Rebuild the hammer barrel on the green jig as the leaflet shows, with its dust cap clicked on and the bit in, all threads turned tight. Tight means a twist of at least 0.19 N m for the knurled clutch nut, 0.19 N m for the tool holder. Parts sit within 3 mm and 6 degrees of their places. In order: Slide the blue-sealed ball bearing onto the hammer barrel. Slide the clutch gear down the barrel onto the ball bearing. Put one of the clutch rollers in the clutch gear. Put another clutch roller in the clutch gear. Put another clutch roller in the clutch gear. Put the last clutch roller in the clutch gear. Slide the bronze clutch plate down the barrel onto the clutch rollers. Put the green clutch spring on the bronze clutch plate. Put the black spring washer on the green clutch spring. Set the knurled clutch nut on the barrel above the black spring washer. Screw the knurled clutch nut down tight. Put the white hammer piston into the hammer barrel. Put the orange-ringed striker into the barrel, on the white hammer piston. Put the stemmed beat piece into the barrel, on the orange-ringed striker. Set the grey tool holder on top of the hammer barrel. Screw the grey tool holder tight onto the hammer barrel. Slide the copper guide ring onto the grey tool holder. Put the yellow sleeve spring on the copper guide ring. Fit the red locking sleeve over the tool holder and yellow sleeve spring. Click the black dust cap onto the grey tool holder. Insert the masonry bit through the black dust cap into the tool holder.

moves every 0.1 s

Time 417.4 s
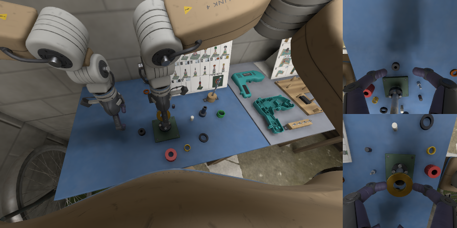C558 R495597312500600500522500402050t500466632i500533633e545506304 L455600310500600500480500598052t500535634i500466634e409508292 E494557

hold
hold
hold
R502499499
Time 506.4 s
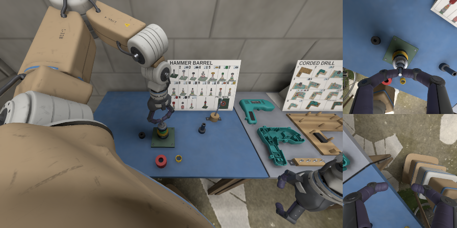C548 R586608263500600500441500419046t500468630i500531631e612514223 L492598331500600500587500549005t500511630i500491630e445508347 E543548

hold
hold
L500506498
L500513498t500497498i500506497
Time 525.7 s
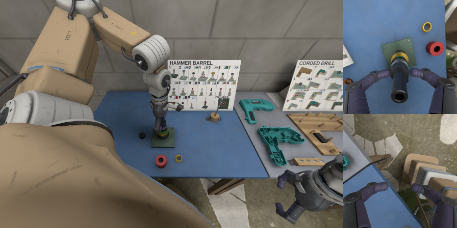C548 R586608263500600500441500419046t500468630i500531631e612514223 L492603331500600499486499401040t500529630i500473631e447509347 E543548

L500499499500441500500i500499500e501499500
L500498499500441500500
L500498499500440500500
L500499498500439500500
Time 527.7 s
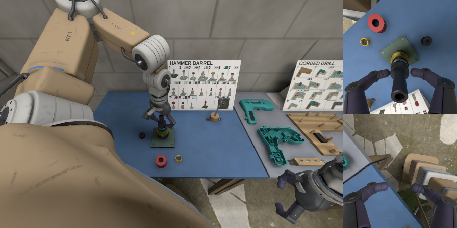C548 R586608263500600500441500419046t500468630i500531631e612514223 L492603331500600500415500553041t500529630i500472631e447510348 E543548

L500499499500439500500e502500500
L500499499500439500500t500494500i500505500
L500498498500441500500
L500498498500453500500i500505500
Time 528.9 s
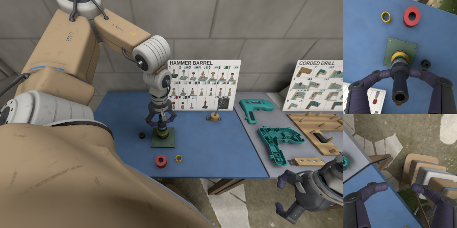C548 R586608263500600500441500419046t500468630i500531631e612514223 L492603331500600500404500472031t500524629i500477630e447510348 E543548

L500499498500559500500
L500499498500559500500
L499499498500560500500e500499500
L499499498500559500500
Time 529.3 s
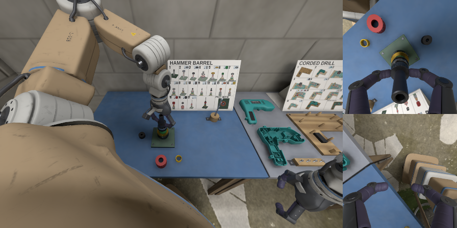C548 R586608263500600500441500419046t500468630i500531631e612514223 L492604331500600500424500565031t500524629i500477630e447510348 E543548

L500499498500559500500
L500499498500560500500e501499500
L499499499500561500500
L500499499501560500500
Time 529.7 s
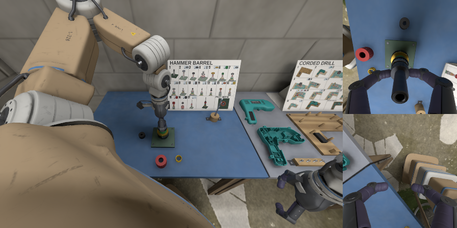C548 R586608263500600500441500419046t500468630i500531631e612514223 L492603331500600500502500600031t500524629i500477630e447510347 E543548

L500499499501559500500
L500499499500560500500e501498500
L500499499500559500500
L500499499500560500500
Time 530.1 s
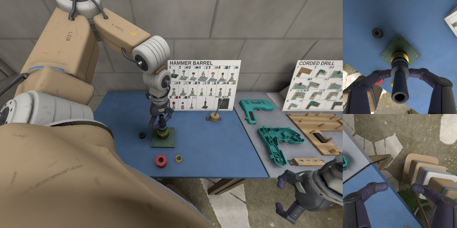C548 R586608263500600500441500419046t500468630i500531631e612514223 L492604331500600500570500571031t500524629i500477630e447510348 E543548

L500499499500559500500
L500499499500559500500e502498499
L500499499501560500500
L500499498501559500500
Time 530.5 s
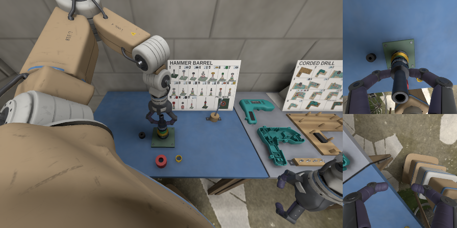C548 R586608263500600500441500419046t500468630i500531631e612514223 L492604331500600500598500480031t500524629i500477630e447509347 E543548

L500499498500559500500
L500499499500561501500e502499500
L500499498500559500500
L500499498500559500500
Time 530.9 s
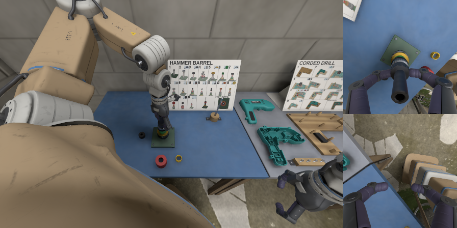C548 R586608263500600500441500419046t500468630i500531631e612514223 L492603331500600500547500412031t500524629i500477630e447509347 E543548

L500499498500559500500t500494497i500510496e503498500
L500499498501559500500t500501500i500501500
L500499498501547500500t500502500i500498500
L500498498500523500500t500504500i500496500
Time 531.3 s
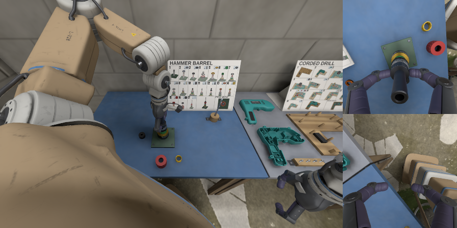C548 R586609263500600500441500419046t500468630i500531631e612514223 L492604331500600500469500405034t500525629i500475631e447509347 E543548

L500498499500494500500t500504501
L500498499500465500500t500503500
L500498498500448500500t500501500i500498500e502499499
L500498498500443500500i500499500
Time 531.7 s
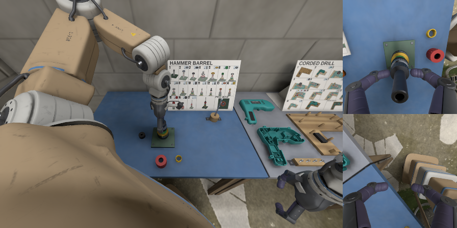C548 R586608263500600500441500419046t500468630i500531631e612514223 L492604331500600500506500400040t500529630i500473630e447509347 E543548

L499499499500441500500
L499499499500441500500e502500500
L500499499500442500500
L500498498500441500500
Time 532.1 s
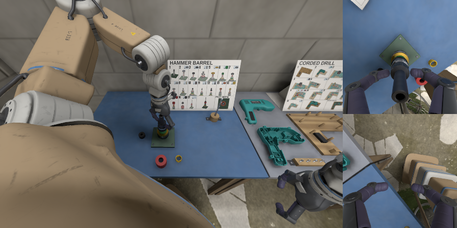C548 R586608263500600500441500419046t500468630i500531631e612514223 L492604331500600500574500433041t500529630i500472630e447509347 E543548

L500498498500442500500e502500500
L500498498500441500500
L500499499500442500500
L500499499500442500500e502500500
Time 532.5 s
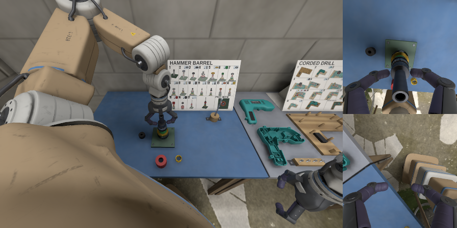C548 R586608263500600500441500419046t500468630i500531631e612514223 L492604331500600500597500523041t500529630i500472630e447510348 E543548

L500498499500443500500
L500498498500441500500
L500499498500441500500
L500499498500441500500e504499499
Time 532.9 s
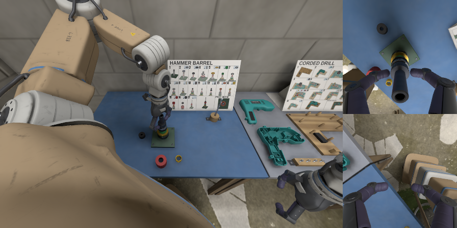C548 R586608263500600500441500419046t500468630i500531631e612514223 L492604331500600500546500589041t500529630i500472630e447510348 E543548

L500499499500442500500t500494500i500505500
L500498499500441500500
L500498498500455500500i500505500
L500499498500478500500t500500499i500503499
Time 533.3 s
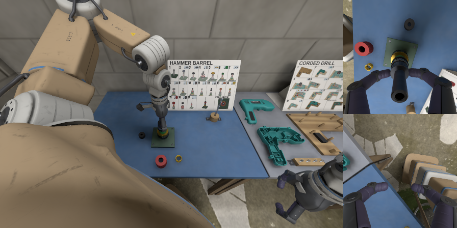C548 R586608263500600500441500419046t500468630i500531631e612514223 L492604331500600500470500595033t500525630i500475631e447510348 E543548

L499499498500506500500t500496497i500510495
L499499498500533500500t500491496i500516492e502498499
L499499498500551500500t500489495i500518491
L500499499501556500500t500488496i500518492
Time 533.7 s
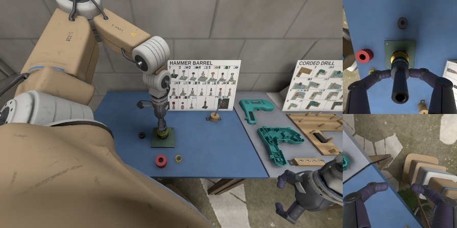C548 R586609263500600500441500419046t500468630i500531631e612514223 L492604331500600500506500600031t500524629i500477629e447510348 E543548

L500498499501556500500t500488495
L500498499500557500500t500488495i500518492e502498499
L500499499500556501500
L500499499500556500500
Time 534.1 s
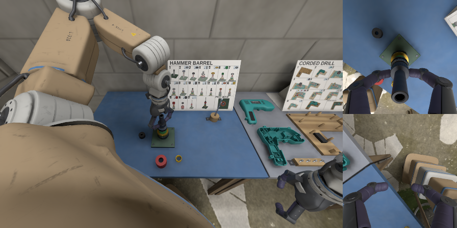C548 R586609263500600500441500419046t500468630i500531631e612514223 L492604331500600500578500563031t500524629i500477630e447510348 E543548

L500499498500556500500
L500499498500556500500e502500500
L500499499500557500500
L500499499500557500500e502498499
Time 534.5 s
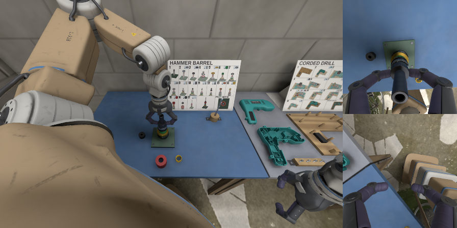C548 R586608263500600500441500419046t500468630i500531631e612514223 L492604331500600499599500485031t500524629i500477630e447510348 E543548

L500499498501556500500
L500499498501556500500
L499499498500558500500
L500499499500557500500e501499500
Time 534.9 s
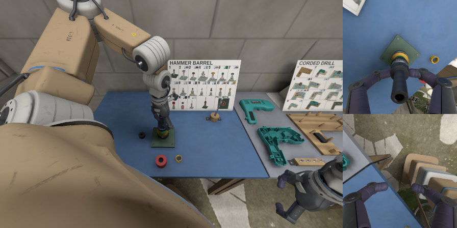C548 R586608263500600500441500419046t500468630i500531631e612514223 L492604331500600500557500418031t500524629i500477630e447510348 E543548

L500498499500557500500
L500498498500558500500
L499499498500548500500
L500499498500533500500e502498499
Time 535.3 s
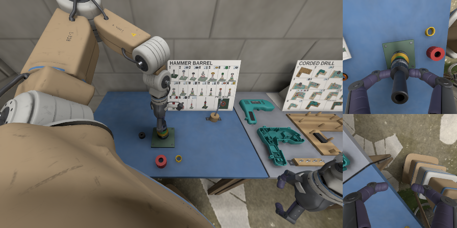C548 R586609263500600500441500419046t500468630i500531631e612514223 L492604331500600500490500401031t500524630i500476630e447510348 E543548

L498499499500519501500
L499498499500510500500
L500498498500505500500
hold
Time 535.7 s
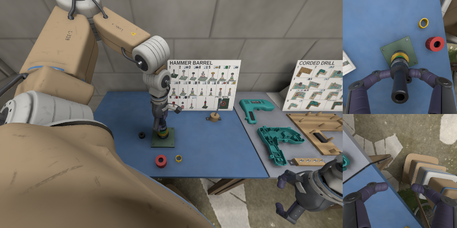C548 R586608263500600500441500419046t500468630i500531631e612514223 L492604331500600500464500407031t500524629i500477630e447509347 E543548

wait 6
Lt500494497i500510496
Lt500501500i500501500
Lt500502500i500498500
Lt500504500i500496500
L499498498t500506500i500494500
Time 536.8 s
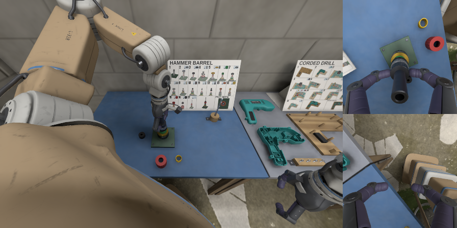C548 R586608263500600500441500419046t500468630i500531631e612514223 L492604331500600499464499407036t500526630i500474630e447509347 E543548

Li500494500
Li500497500
L498498500i500498500
L490496504501498500500
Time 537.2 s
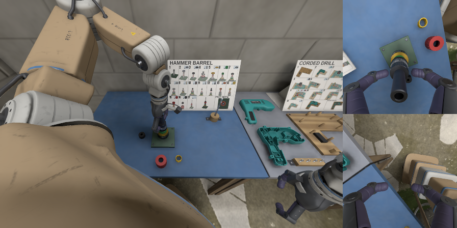C548 R586608263500600500441500419046t500468630i500531631e612514223 L491604331500600499464499407045t500531630i500470631e447509347 E543548

L479494512501494500500
L474499529500483500500
L474506544500471500500
L482516554500461500500
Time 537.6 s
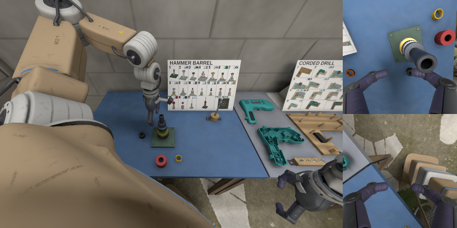C548 R586608263500600500441500419046t500468630i500531631e612514223 L482604343500600499487499401046t500531630i500469631e433514347 E543548

L490522557501455500500e499515504
L494525559501452501500e509515507
L496525559501452501500e515519509
L496526558502452500500e522523510
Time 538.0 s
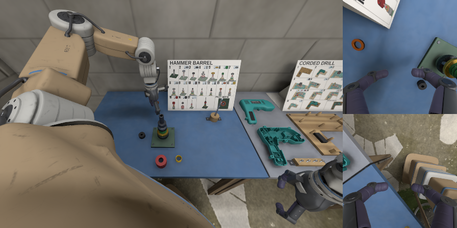C548 R586608263500600500441500419046t500468630i500531631e612514222 L479615368500600498552498415046t500531630i500469631e434521349 E543548

L495526559502452500500e528527510
L495524555502455500500
L496522549502459500500
L498516539502467500500
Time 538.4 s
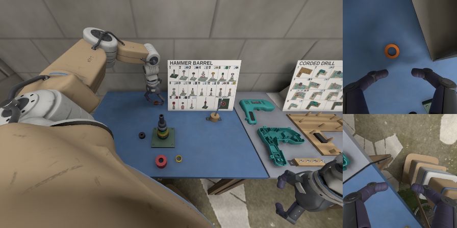C548 R586609263500600500441500419046t500468630i500531631e612514222 L477626391500600498594499465046t500531630i500469631e447532352 E543548

L500511526502478500500
L501505512502489500500
L501500503
L501498499
